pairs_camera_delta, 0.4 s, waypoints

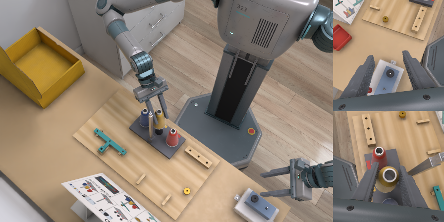R -24 30 1360, 27 81 52, -85 45 -26, 40. L 350 262 1163, -59 30 75, 14 -88 46, 58. Camera 1403, 2 -46 -89

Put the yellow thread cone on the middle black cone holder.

R: position x=-2 y=+30 z=+59 rotation rx=+0.1 ry=-0.4 rz=+0.2 grip=-6 | L: position x=+0 y=+0 z=+0 rotation rx=+0.0 ry=+0.0 rz=-0.1
